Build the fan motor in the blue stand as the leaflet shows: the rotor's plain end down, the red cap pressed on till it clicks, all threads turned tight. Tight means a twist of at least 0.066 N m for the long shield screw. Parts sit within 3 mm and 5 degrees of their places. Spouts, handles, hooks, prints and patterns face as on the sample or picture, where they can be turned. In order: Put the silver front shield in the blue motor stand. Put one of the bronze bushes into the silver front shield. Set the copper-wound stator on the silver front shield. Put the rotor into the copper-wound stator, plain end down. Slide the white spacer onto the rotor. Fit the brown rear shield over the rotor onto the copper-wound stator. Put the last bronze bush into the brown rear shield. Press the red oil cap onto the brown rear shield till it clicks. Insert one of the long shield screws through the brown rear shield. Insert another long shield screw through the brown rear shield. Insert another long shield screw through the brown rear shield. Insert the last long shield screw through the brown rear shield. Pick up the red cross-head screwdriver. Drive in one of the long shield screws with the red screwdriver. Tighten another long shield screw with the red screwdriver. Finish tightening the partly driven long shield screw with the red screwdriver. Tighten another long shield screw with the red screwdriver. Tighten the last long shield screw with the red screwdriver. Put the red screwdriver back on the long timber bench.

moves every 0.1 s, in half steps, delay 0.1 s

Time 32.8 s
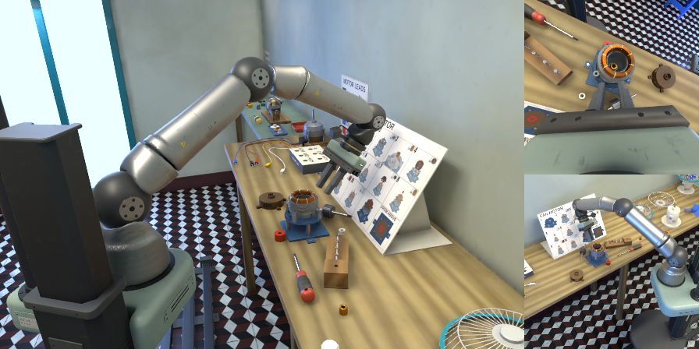C522 R535628518442581494453473584023e492544489

R510514509505536497496
R511514507505536497500
R512514508505536497500
R512514509505536497500
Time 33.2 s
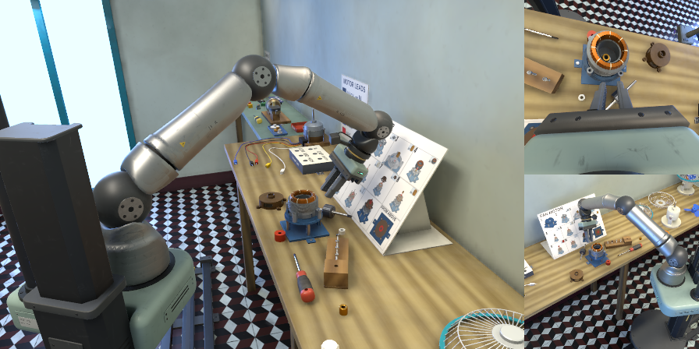C522 R537631520445582513478470593019e493542486

R514516508503538497500
R514516508503538497500
R512516508503536495500
R515516506503536495500
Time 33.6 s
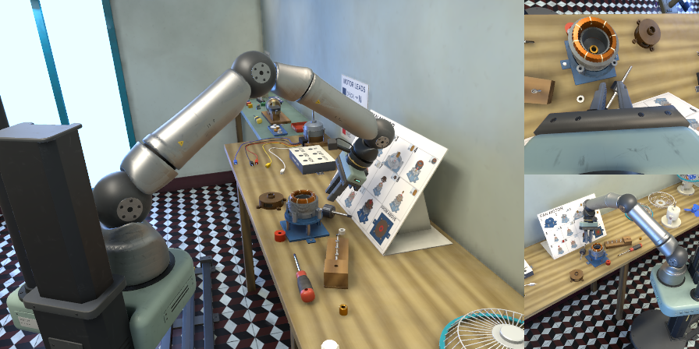C522 R540635522453583530504468595019e493539483

R515514506503536497500
R515516506503536497500
R515516506503538495500
R517514507503538495500e487486501
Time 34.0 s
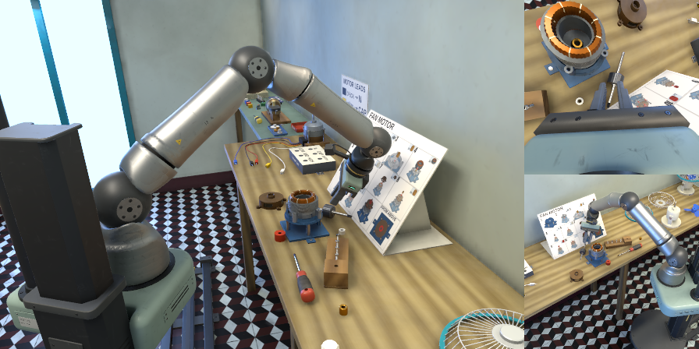C522 R543638523466584543529465589019e492536481

R517514505502536494500e489488503
R513514506501532496500
R512512503501528496500
R510510503501520496500
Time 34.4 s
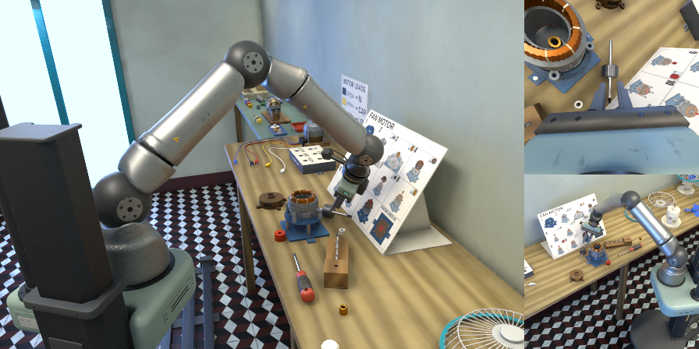C522 R547641524481584551549463579019e490534481

R506506502501514498500
R504504501
R502504501
hold
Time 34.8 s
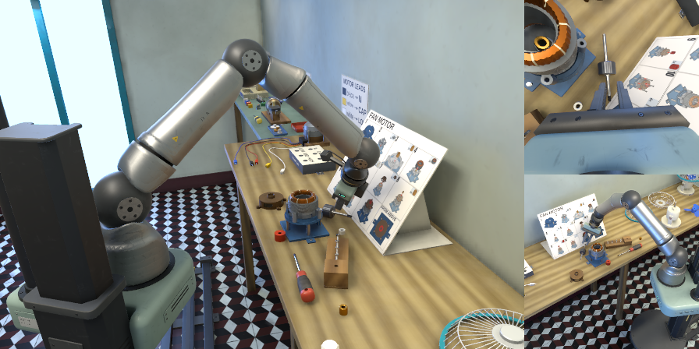C522 R548642524485584552554463576019e490533481

R500502500
hold
hold
R497514503
R496530507
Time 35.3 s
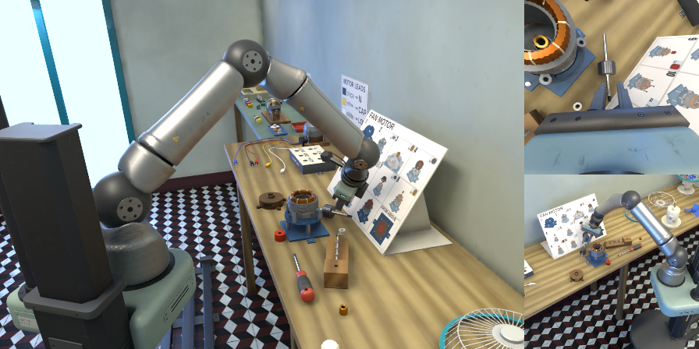C522 R547644525485584552553463576019e490534482

R497536510
R497532510
R498526508
R498518506
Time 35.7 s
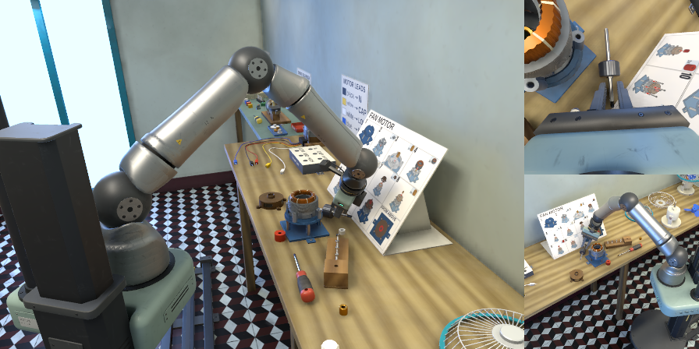C522 R547651527485584552554463576019e492538483

R499510502
hold
hold
R500500500500500500481
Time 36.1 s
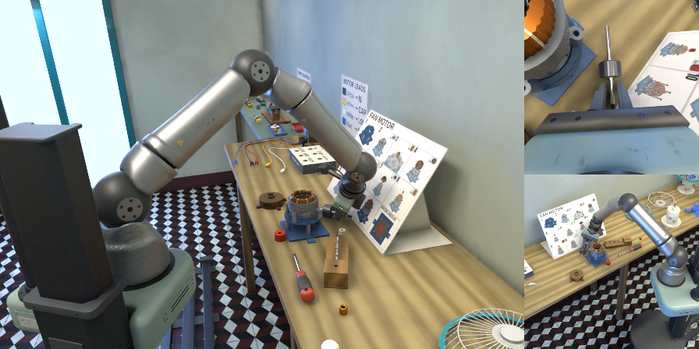C522 R547652527485584552553463576019e493539483

hold
hold
hold
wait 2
R498480499497502497500
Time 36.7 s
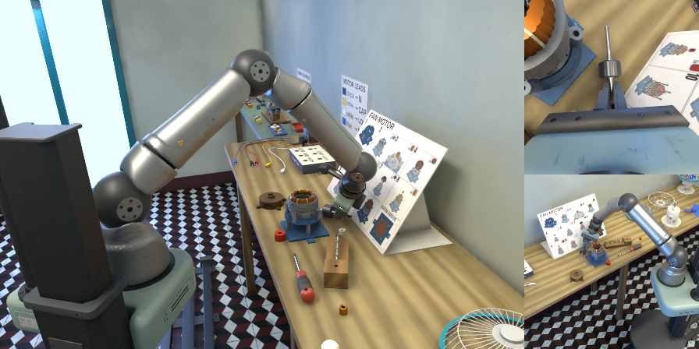C522 R547652527485584552554463576007e493539483

R495458497491504494500
R488432497487506488500
R484418491480510482500
R480414488475510479500
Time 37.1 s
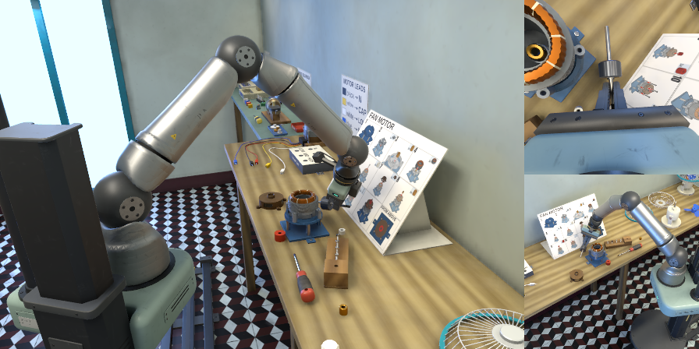C522 R545640526496590543554466577007e481527485

R480416490475510479500
R480424490475510479500
R478430488473510476500
R478440488473508476500
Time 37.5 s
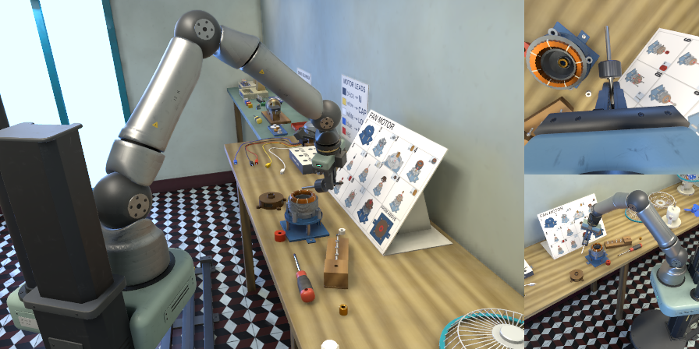C522 R540624523515596523554472579007e460515489

R480446490473508476500
R480452490473508476500
R480454490473508476500
R480454488473508476500e416510542
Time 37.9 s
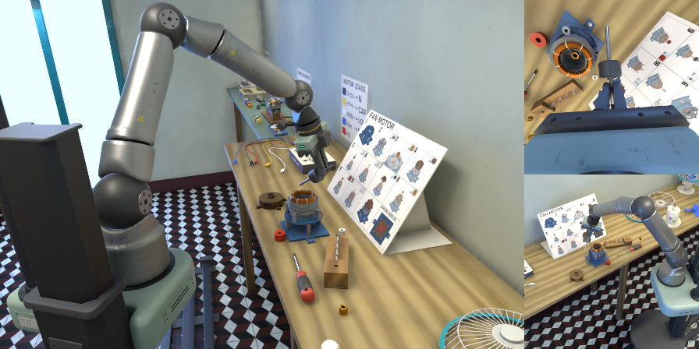C522 R535614521533594502554479581007e442513494

R480454488473506476500
R478454490472504474500
R480454488472504474500
R480458490472504474500
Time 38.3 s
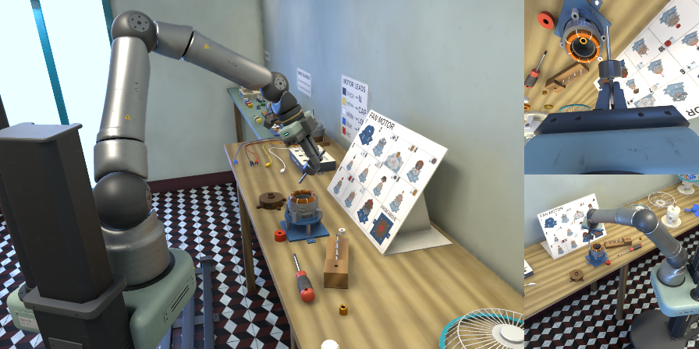C522 R531604518550585482554486583007e423517503

R480464490472504474500
R478472490472504474500
R478480490472502474500
R477488492472502474500
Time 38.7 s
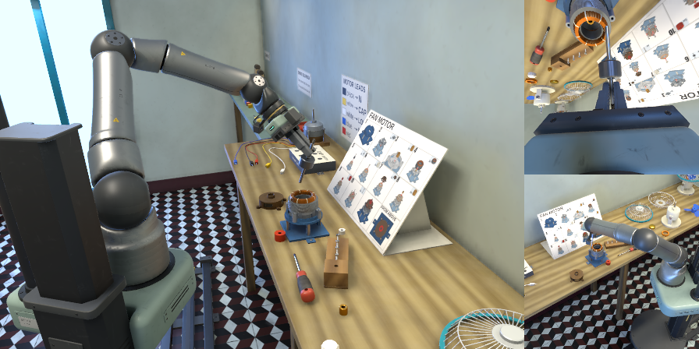C522 R526599516565568464554493584007e407529513

R477496492474500474500
R479502492474500474500
R481508493477500477500
R486526496485500486500
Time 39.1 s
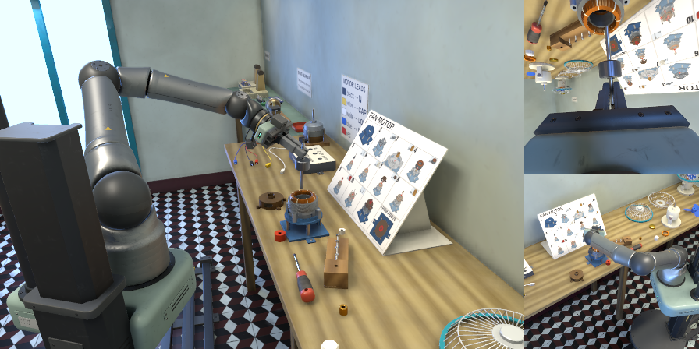C522 R522599514575546453553499585007e393547522

R492544498493500494500
R498546499
R500534500
R501518498
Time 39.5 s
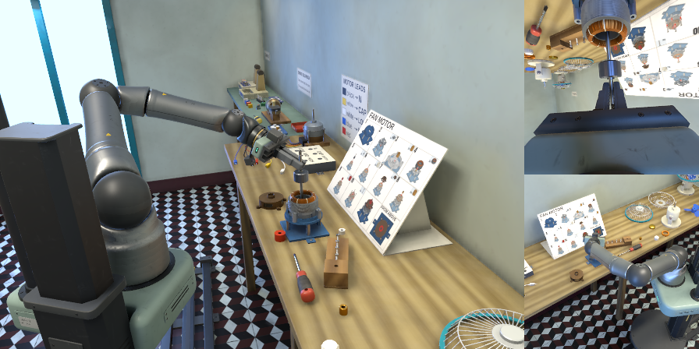C522 R521609514576543452553500585007e392556525

R503506497
R503502497
hold
R500498500499500498500
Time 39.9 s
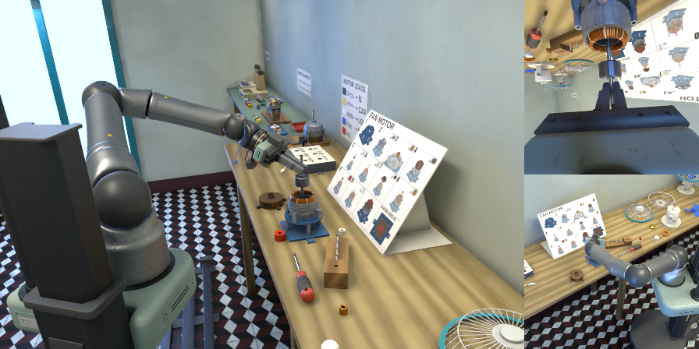C522 R522610514576543452553500585007e392556526

hold
hold
hold
R498504499
R496514501
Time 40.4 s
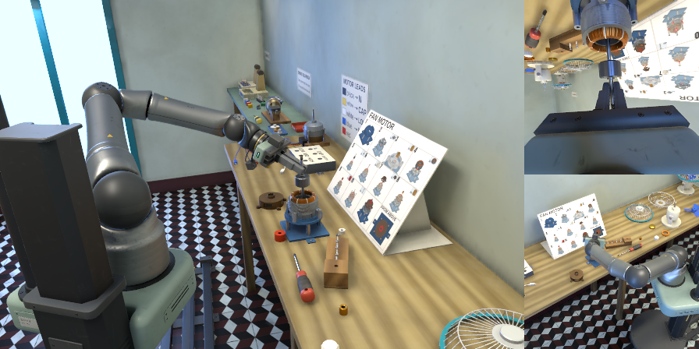C522 R522610514577543452553500585007e392557526

R498522501
R500526500
R500532500
R498536499
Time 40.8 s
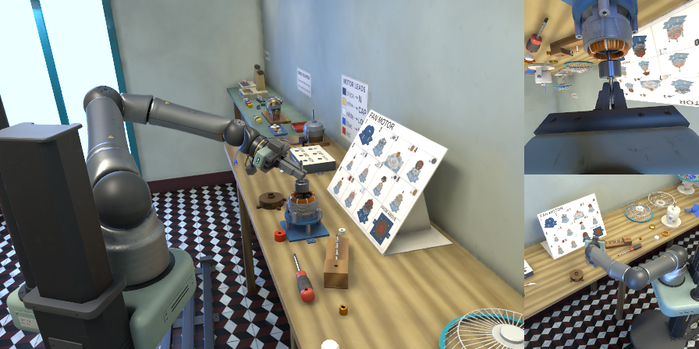C522 R522616514577542452553500585007e392562528

R498538499
R498536499
R500528500
R500518500
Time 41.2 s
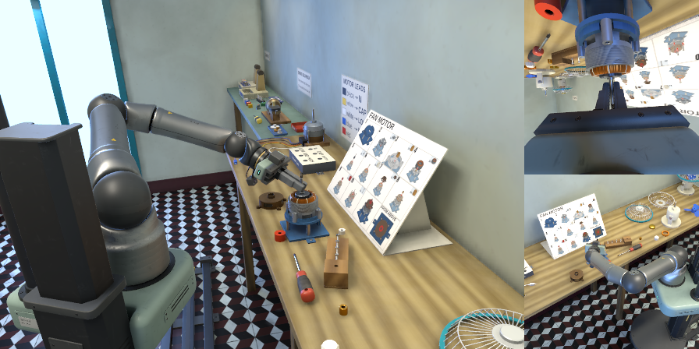C522 R522624514577542452553500585007e393567530

R500508500
hold
hold
R500500500499500502510
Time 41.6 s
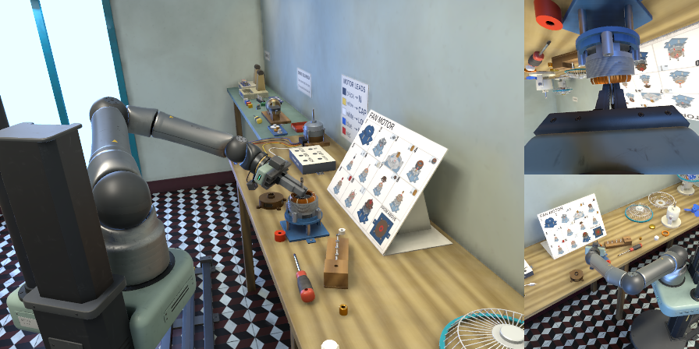C522 R522626514577543452553500585007e393568530

hold
hold
hold
hold
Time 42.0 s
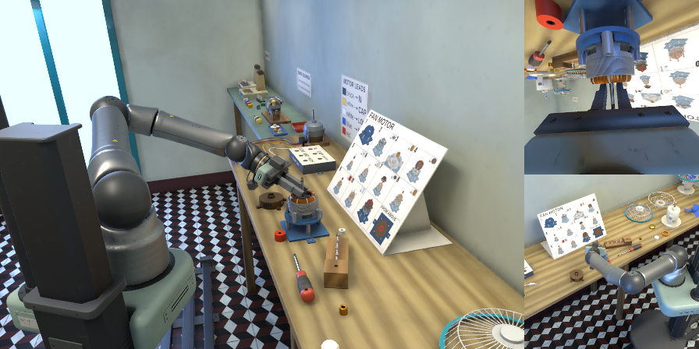C522 R522626514576543452553500585017e394567530

hold
R485486510
R471470517
R473444516
R485430508500502500500
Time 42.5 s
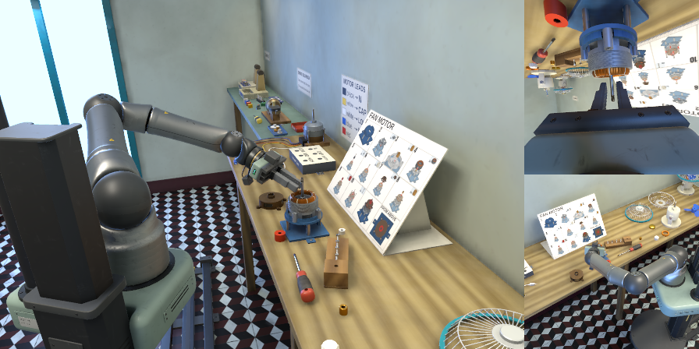C522 R517619516577543452553500585017e389563527

R498438501504506507500
R508458494510510515503
R515480490515516521500
R516496488517520523500
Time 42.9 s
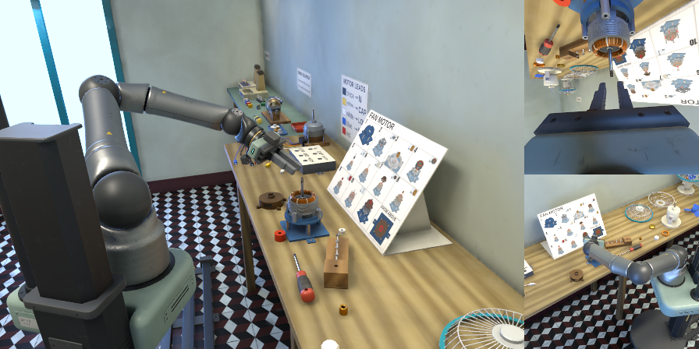C522 R518610515568554450559500581020e396548523

R518504488520520524500
R518506488522520525500
R516504488523520523500
R517504490523520523504
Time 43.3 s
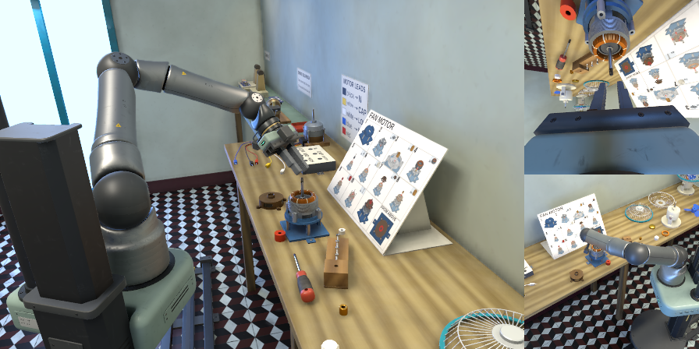C522 R522611513549572451571500570020e412536520

R517504492523520521500
R517504492523520521500
R515502492526520519500
R517502492528520520503
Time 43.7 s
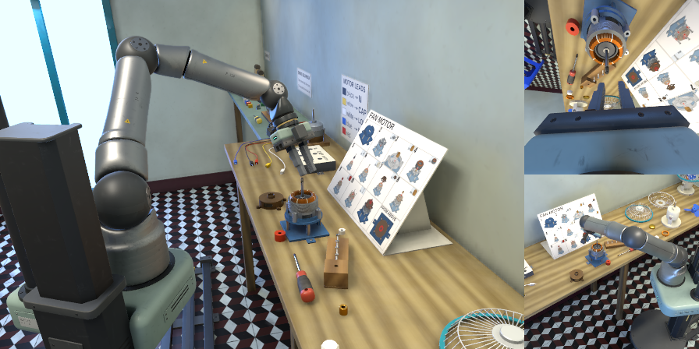C522 R526611511529587460581500559024e426528514

R517502492526518517500
R518500495527518516500
R518500495529520516500
R520500495529520514503
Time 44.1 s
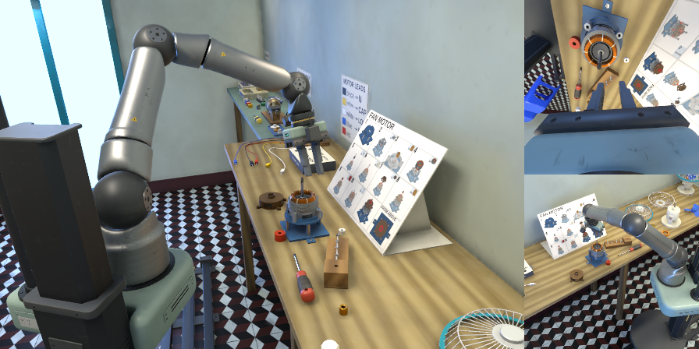C522 R529611510512596476589500546027e439523507

R520500495529520514500
R518500495530520512500
R520504495530520510500
R520508495530520510500
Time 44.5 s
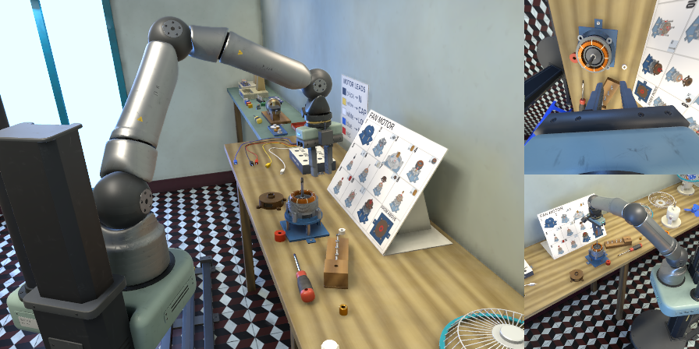C522 R534612509501600497595500532030e450519500

R522522496531520508500
R522536496531518506503
R522552496531518506500
R524566496531520506500
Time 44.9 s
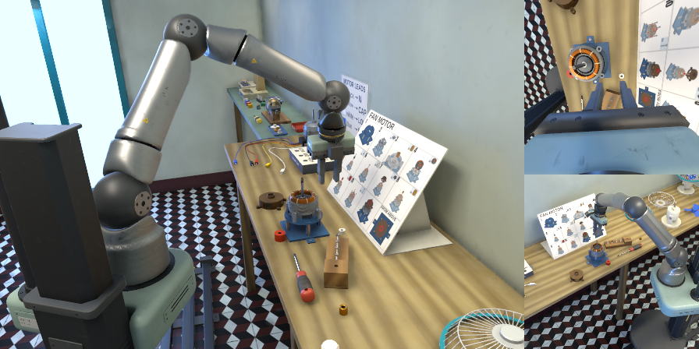C522 R538620508496598521598500518030e461520495

R524578496532520504500
R522584496532520503503
R522580496531518500500
R520568495525516499500e557536486
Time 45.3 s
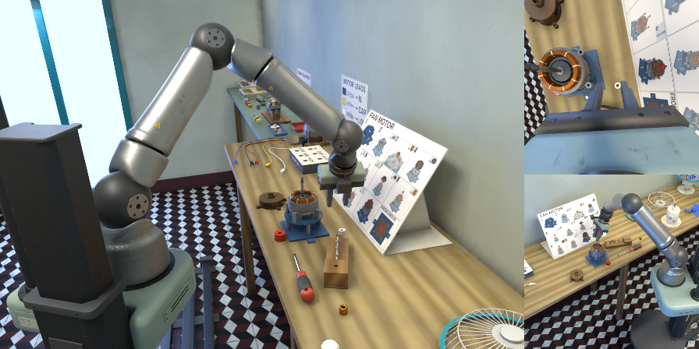C522 R544637507499590544600500503033e476526490

R514550495519512499500
R509534498512508501500
R504518499
R500508500
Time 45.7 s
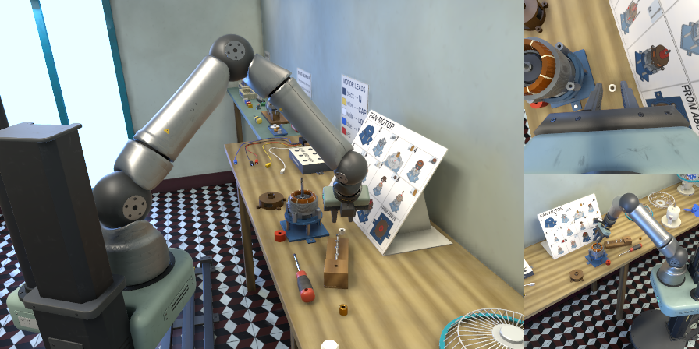C522 R546645506501585553600501496033e483532489

R500502500501500498500
hold
hold
hold
R499512502
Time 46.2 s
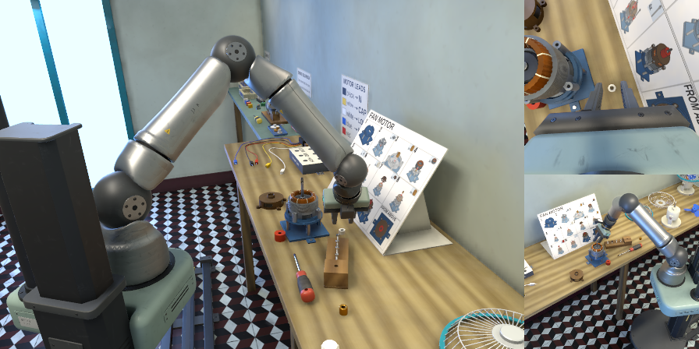C522 R546646506502585553600500496033e483532489

R500524506
R500528508
R500524506
R501520504
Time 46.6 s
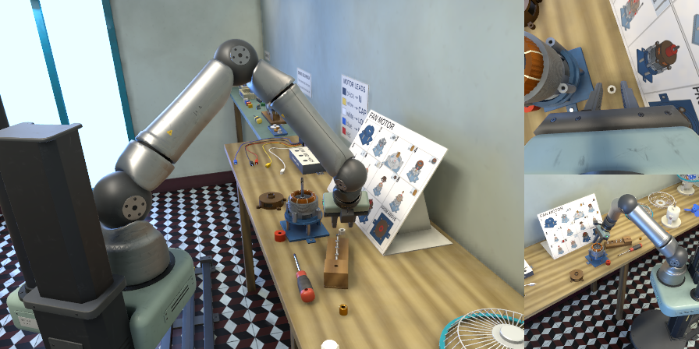C522 R546650508502585553600500496033e485535490

R499516504
hold
R500502500
R500500500500500500479
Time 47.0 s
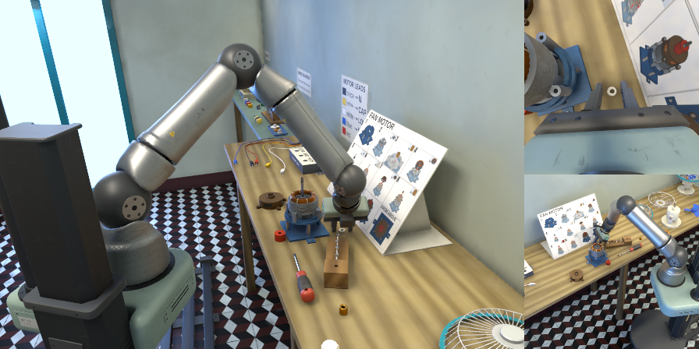C522 R546653508502585553600500496033e486536491

hold
hold
hold
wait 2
R498482501
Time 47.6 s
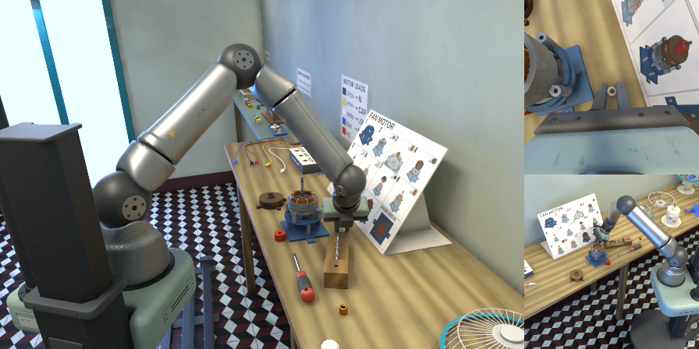C522 R546653508502585553600500496016e486536491

R495460503500502500500
R484436506500506500500
R475420508500508500500
R466410510500508500500e431436488
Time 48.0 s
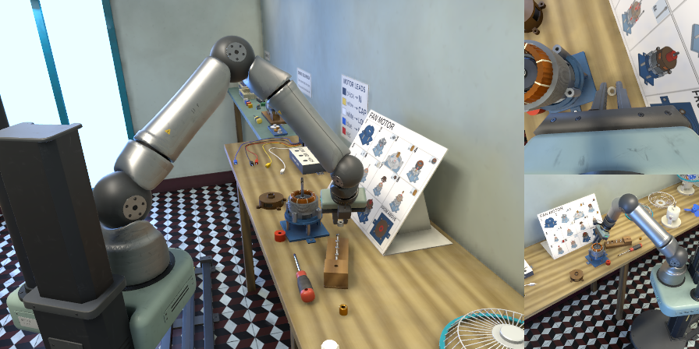C522 R544643509504585553600500493016e477526488

R464410511499510502500
R461412514499512502500
R459412514500512500500
R457416515500512500500
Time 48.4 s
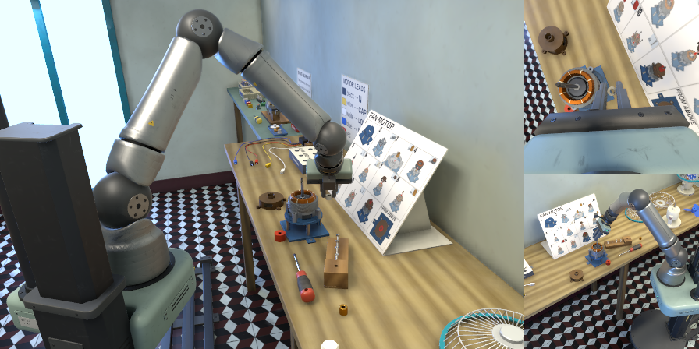C522 R535623512508585552599500485016e460512483

R457424515500512500500
R457450515500514500500
R457480515500514500500
R465500513500510500500
